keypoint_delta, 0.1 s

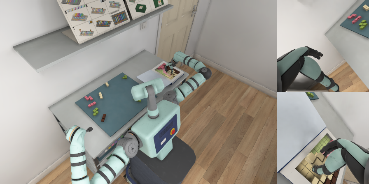R 315 1047 1214, 18 97 -16, -72 24 65, 40, tips 13 13 105, 18 65 106, 3 65 106. L -342 938 477, 0 100 0, 79 0 -61, 81, tips 13 10 103, 18 -89 104, 3 -90 105. Base. Camera 1134, 2 74 67, 100 -3 0

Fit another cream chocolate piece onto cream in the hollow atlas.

R528515506490502506512496488t500505500i500497500m500498500 L500500500 B500500500
